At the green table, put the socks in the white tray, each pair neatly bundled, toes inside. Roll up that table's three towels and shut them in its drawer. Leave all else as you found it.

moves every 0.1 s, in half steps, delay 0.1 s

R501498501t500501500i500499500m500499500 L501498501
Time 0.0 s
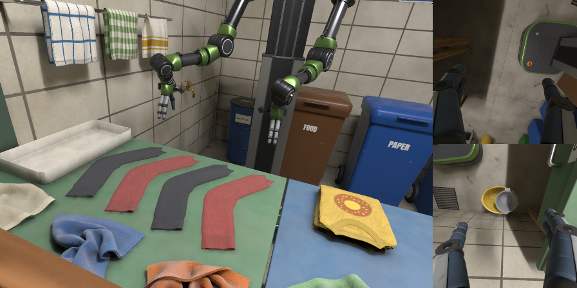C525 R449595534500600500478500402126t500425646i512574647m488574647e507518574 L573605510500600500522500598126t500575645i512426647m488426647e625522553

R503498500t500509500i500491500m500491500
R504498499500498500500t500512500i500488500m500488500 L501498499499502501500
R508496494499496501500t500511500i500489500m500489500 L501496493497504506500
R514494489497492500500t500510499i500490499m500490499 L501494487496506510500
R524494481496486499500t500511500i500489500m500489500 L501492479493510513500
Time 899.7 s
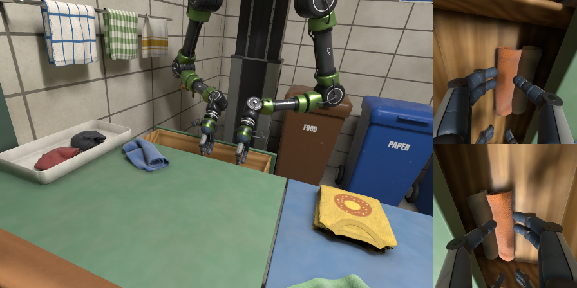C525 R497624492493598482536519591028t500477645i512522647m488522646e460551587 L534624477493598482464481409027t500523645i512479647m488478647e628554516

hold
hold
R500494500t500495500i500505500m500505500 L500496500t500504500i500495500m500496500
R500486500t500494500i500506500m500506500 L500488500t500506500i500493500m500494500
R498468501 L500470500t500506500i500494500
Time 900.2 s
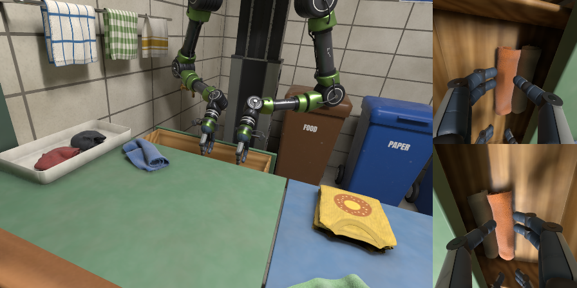C525 R497623492493598482536519591032t500475645i512524647m488524646e460551587 L534623477493598482464481409031t500524645i512477647m488477647e628553516

R499450503 L499450503
R497428504 L497426504
R495412503 L493412504
R486406498500502500500 L485406497500502500500
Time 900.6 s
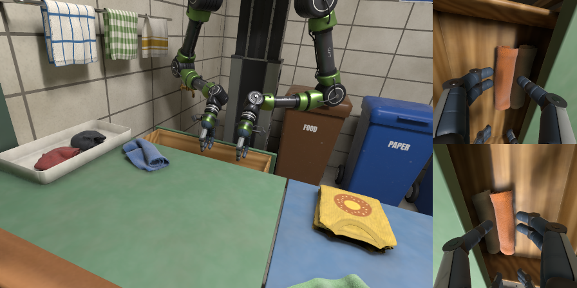C525 R497615492493598482536519591039t500471645i512528647m488528646e459550589 L534615477493598482464480409040t500529645i512472647m488472647e629553516

R471410492500506500500 L469408489500506500500
R445418481500512500500 L442416471500512500500
R422426470500518500500 L415424454500518500500
R405440463500522500500 L397440443500520500500
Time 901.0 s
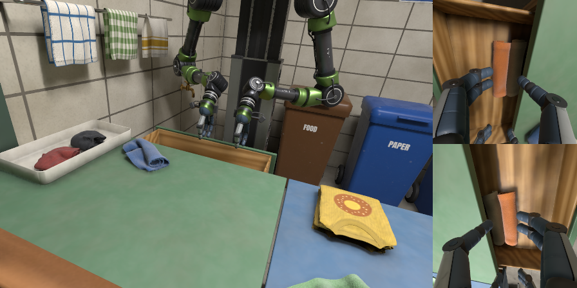C525 R491600491492598483540519590040t500471645i512528647m488528646e466549594 L528600475492598482460481410040t500529645i512472647m488472647e622556517

R394452460500522500500 L387456441500522500500
R391466464498522501500 L384470449500522500500
R391474466499520503500 L383478457500524500500
R389480472501520502500 L381484465500524500500
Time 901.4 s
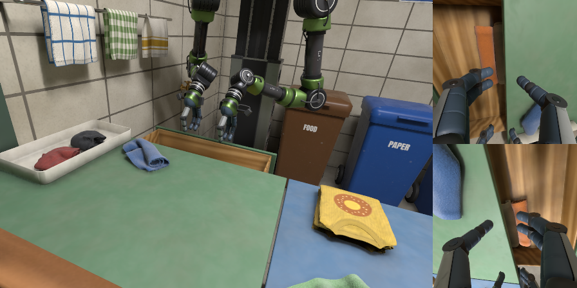C525 R475593485491598484550519584040t500471645i512528647m488528646e484552593 L510593466491598484450481416040t500529645i512472647m488472647e602561514

R385482474501520502500 L377488471500522500500
R383486474500522500500 L373490475500522500500
R382488475500522500500 L371492476500522500500
R380490476500522500500 L374494477500524500500
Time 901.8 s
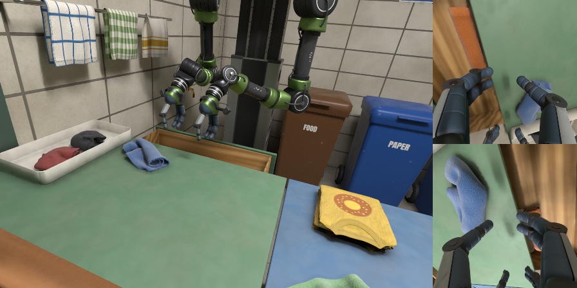C525 R456590480489598485560518578040t500471645i512528647m488528646e495556582 L490592461489598485439482423040t500529645i512472647m488472647e583562508

R380492476500524500500 L377496475500524500500
R386496475502524499500 L386500475502524499500
R394500473502526499500 L398504476502524499500
R411504476503522501500 L418510477503520501500
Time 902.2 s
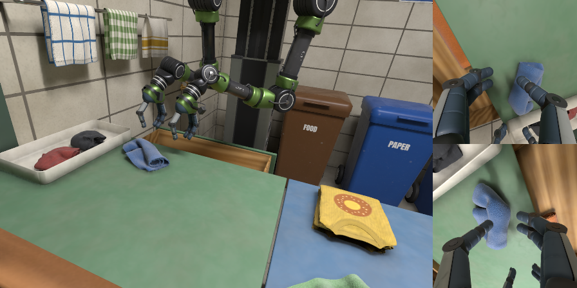C525 R437590476489599487569517570040t500471645i512528647m488528646e495560567 L470591457489599488429483431040t500529645i512472647m488472647e567560502

R430506482503520501500 L438512480503518501500
R453504488502514499500 L461510486
R472502494500510500500 L478508493500508500500
R487500497
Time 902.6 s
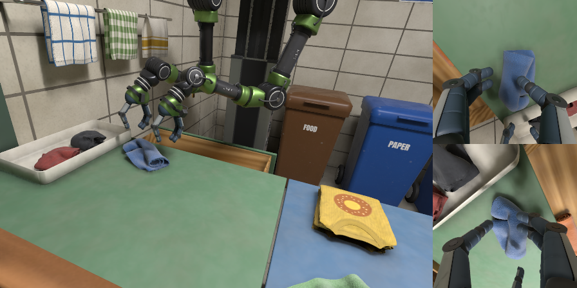C525 R425591473488599490577516562040t500471645i512528647m488528646e491562559 L460593454488599490423484438040t500529645i512472647m488472647e560557499

hold
L501498502
hold
hold
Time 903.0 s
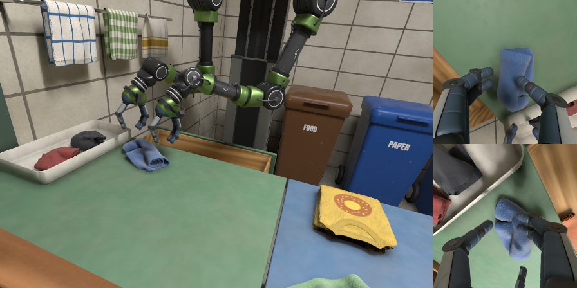C525 R424591473488599490577516561040t500471645i512528647m488528646e491562558 L459594454488599490422484439040t500529645i512472647m488472647e559557499

hold
hold
R504498500
R505498502
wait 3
L500502500t500503500i500497500m500497500
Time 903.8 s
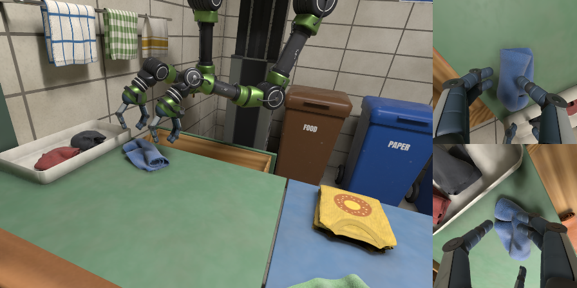C525 R425591473488599490577516561040t500471645i512528647m488528646e491562559 L459594454488599490422484439040t500529645i512472647m488472647e559557499

L499508498502498499500
L494520496503498496500t500502500
L490530494503498496500i500499500
L488538495503498496500
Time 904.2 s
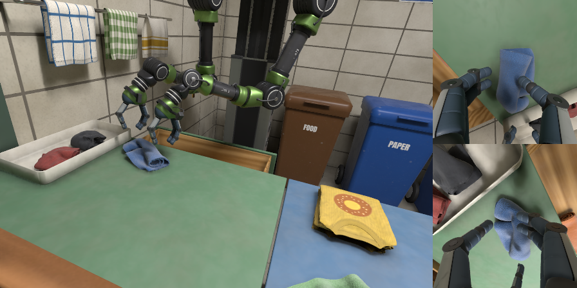C525 R425591473488599490577516561040t500471645i512528647m488528646e491562559 L458597453489599491423486438045t500532645i512469647m488470647e558557499

L493542495
L496544497500498500500
L499546498499498503500
L502546499496500506500
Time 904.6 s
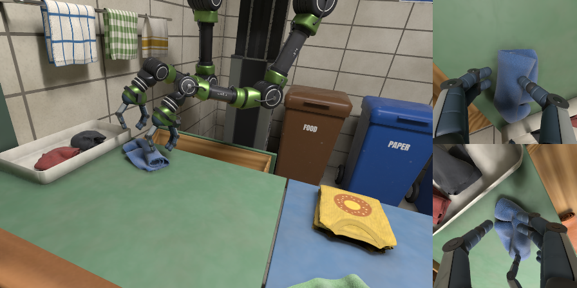C525 R425591473488599490577516561040t500471645i512528647m488528646e491562559 L456604452490599491423487437045t500532645i512469647m488470647e557556498

L503544501495500507500
L504536503495500507500
L504526503
L504516503497500504500
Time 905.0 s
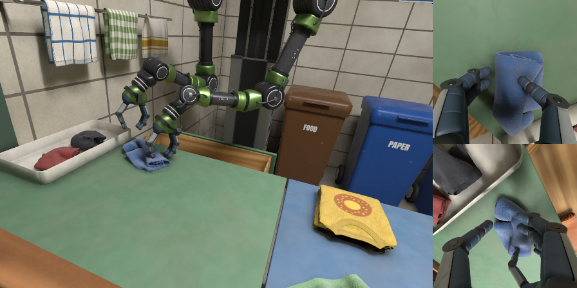C525 R425591473488599490577516561040t500471645i512528647m488528646e491562559 L456610452487598489424483437045t500532645i512469647m488470647e559557499

L503508501
hold
hold
L499502498t500496501i500504500m500505500
L498500496t500496500i500505500
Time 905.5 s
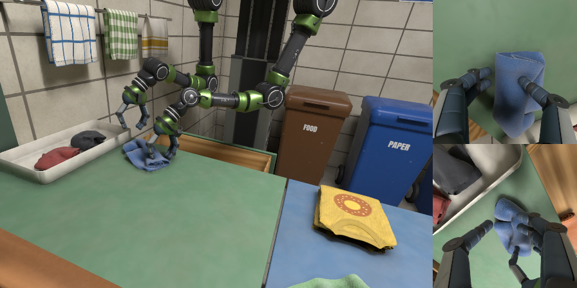C525 R425591473488599490577516561040t500471645i512528647m488528646e491562559 L456611452485598488424481438045t500532645i512469647m488470647e559557499

L498500496500500500500t500495500i500505500m500505500
L498500496t500495500i500505500m500505500
L498500496i500505500m500505500
L498500496500500500500t500496500i500505500m500505500
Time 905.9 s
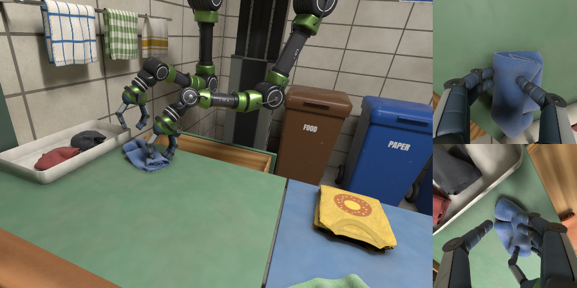C525 R425591473488599490577516561040t500471645i512528647m488528646e491562559 L455610452485598488424480438034t500526645i512475647m488476647e558557499

L499500498t500496500i500505500m500506500
L499500498t500496500i500505500m500506500
L499498498t500496501i500505500m500506500
Lt500496501i500505500m500506500
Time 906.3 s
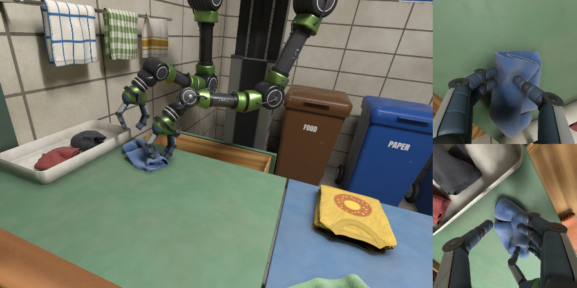C525 R425591473488599490577516561040t500471645i512528647m488528646e491562559 L455610451485598487424480438023t500521645i512481647m488482647e558557499

L501498497t500496501i500505500m500506500
L501498497t500495500i500505500m500506500
L499498498t500494499i500505500m500507499
L499498498t500493499i500505500m500507499
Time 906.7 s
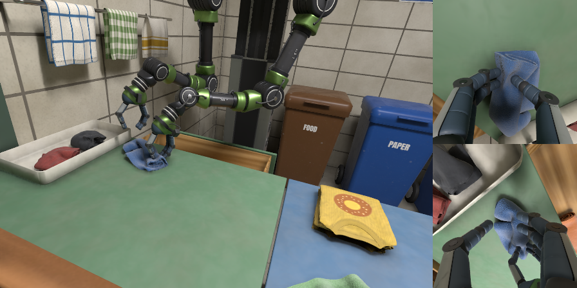C525 R425591473488599490577516561040t500471645i512528647m488528646e491562559 L454610451485598488424480438014t500518646i512486647m488487647e557557499

Li500506500m500507499
Lt500499499i500506499m500507499
Li500507499m500508499
Lt500499499i500507499m500508499
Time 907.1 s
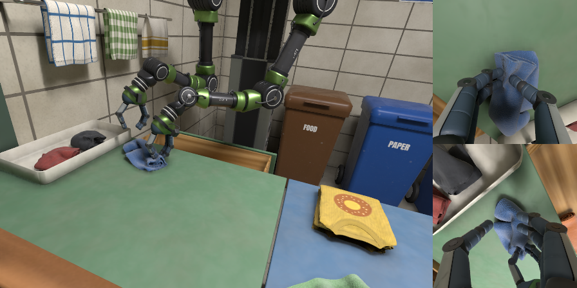C525 R425591473488599490577516561040t500471645i512528647m488528646e491562559 L454609451485598488424481438009t500517646i512490647m488491648e557556498

Lt500499500m500508499
Li500507499m500508498
Lt500498499i500505499m500505498
Lt500492498i500505498m500507497
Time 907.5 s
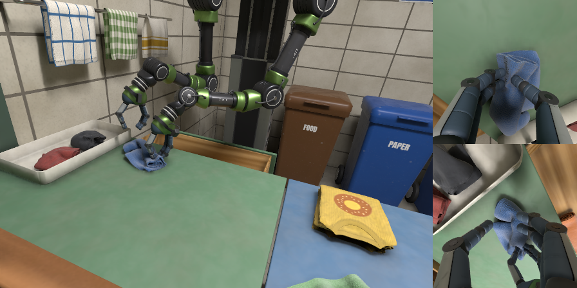C525 R425591473488599490577516561040t500471645i512528647m488528646e491562559 L454609451485598488424480438007t500519646i512495647m488495648e557556498

Lt500488496i500508496m500510495
Lt500485494i500510495m500512494
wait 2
R502498499 L502498499
R504498498 L505494497500498500500
R507498496500498500500 L508490494502496499500
R511498495500496500500 L514486488501494497500
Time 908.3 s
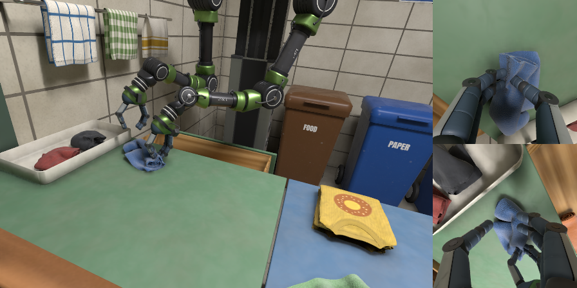C525 R425591472488599490577516561040t500471645i512528647m488528646e491562558 L454609450485598488424481437005t500518645i512495647m488495648e557556498

R515498490500492500500 L521480480501492497500
R521498485500490500500 L529476474501488497500
R528498476500488500500 L539480466502484499500
R535498473500486500500 L546486463502482499500
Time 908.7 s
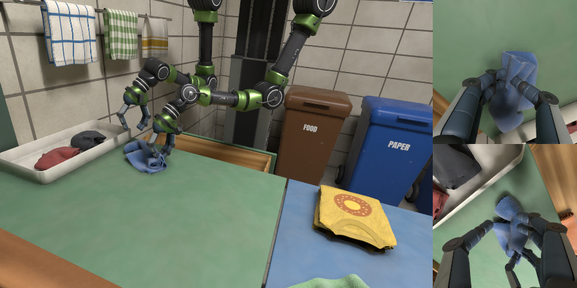C525 R427591470488599489574516565040t500471645i512528647m488528646e490562558 L458606446487598488428482433005t500517645i512495647m488495648e558557498

R542500467500484500500 L553490459502480499500
R545500466500482500500 L557492457502478499500
R551502463500480500500 L561494457501478497500
R552502462500480500500 L562496459501478497500
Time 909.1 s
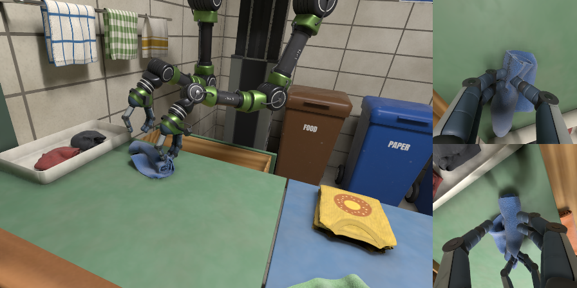C525 R434591464489599489568516572040t500471645i512528647m488528646e489562558 L467605439489599488436484425005t500517645i512495647m488496647e562558497

R555502463500480500500 L566496462499480498500
R555500463500480500500 L566496466500480500500
R557500462500480500500 L568498470500480500500
R557500462500480500500 L569498472500482500500t500488496
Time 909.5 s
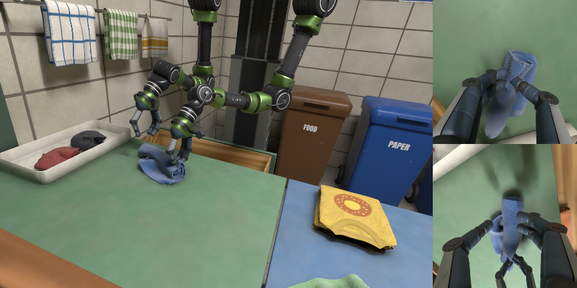C525 R443591458490599488559516579040t500471645i512528647m488528646e488562557 L477604433491599487445484418004t500517645i512495647m488496647e567559498

R559502461499480498500 L569500473500484500500
R559502461499480498500 L569500473500484500500
R561502462499482498500 L570500475500484500500
R561502462500482500500 L570500475499484498500
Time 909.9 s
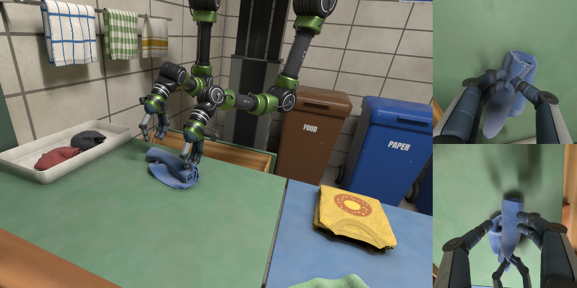C525 R452592451492599487550515585040t500471645i512528647m488528646e487562554 L488605429492599486453484413004t500517645i512495647m488496647e573561499

R562502464500484500500 L570500475499486498500
R561502466498484501500 L569502476500488500500
R560502469498486501500 L568504474500490500500
R560504472499488498500 L567506477500490500500
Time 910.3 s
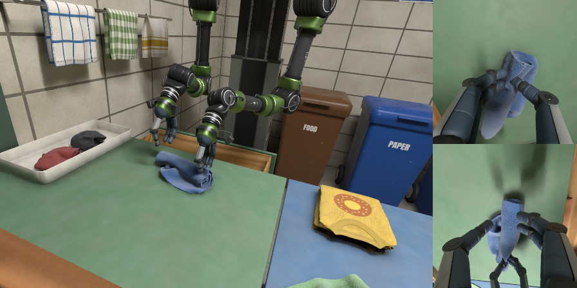C525 R462593445493599486542516589040t500471645i512528647m488528646e486562552 L499605425493599486459484410004t500517645i512496647m488496647e578561502

R556504473499490498500 L563506479499492498500
R551504476500490500500 L556508482499492498500
R541504483 L545506486
R532502488500496500500 L536506491498496501500
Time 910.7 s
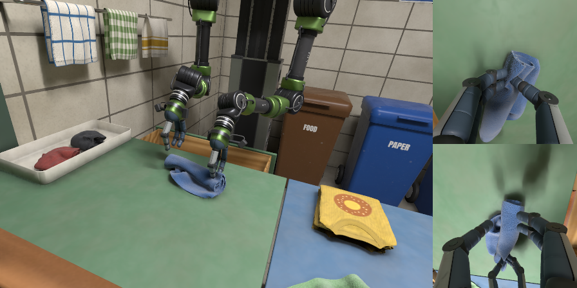C525 R470593441493599486537516591040t500471645i512528647m488528646e485562549 L509606421494599485463484409004t500517645i512496647m488496647e582562504

R521500494 L524504494
R513500495499498498500 L516502496
hold
hold
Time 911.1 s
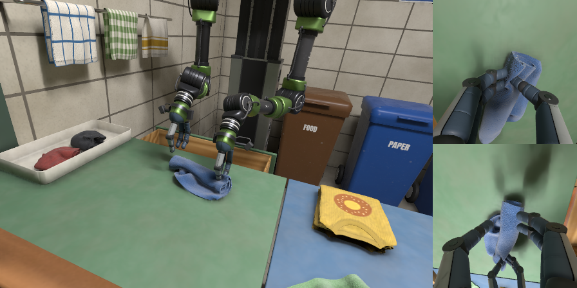C525 R473594440494599485537516592040t500471645i512528647m488528646e485562548 L512607420494599485463484408004t500517645i512496647m488496647e583562505

hold
R501498502 L501498502
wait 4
R499500503
hold
hold
L499500503
R501498502
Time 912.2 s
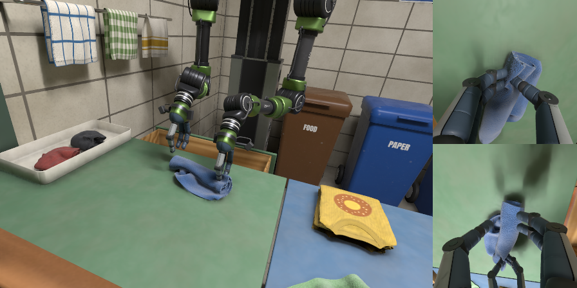C525 R473594440494599485536516592040t500471645i512528647m488528646e486562548 L512607420494599485463484408004t500517645i512496647m488496647e583562505

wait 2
R504500503t500502500i500498500m500499500 L500502500t500490496i500505497m500508496
R505500504500504500500t500505499i500495499m500496499 L500504500500502500500t500499499i500493500m500495499
R510504506500508500500t500502500i500498500m500499500 L500506500t500509500i500480500m500480500
R515506508500512500500t500499500i500501500 L501504497500506500500t500513500i500477500m500477499
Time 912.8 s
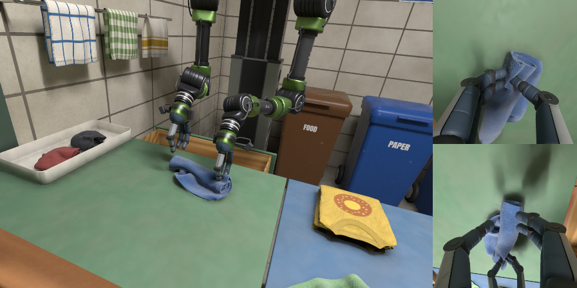C525 R473594440494599485538516591034t500474645i512525646m488526646e486562549 L511608420494599485463484409012t500518645i512489647m488490647e583562505

R518510509500514500500t500498501 L501496497500506500500t500514500i500480499m500478499
R521510510500516500500 L500488496500508500500t500511500i500490500m500489499
R521510510500514500500 L498482496500508500500m500496500
R519510511500512500500 L498478496t500501500
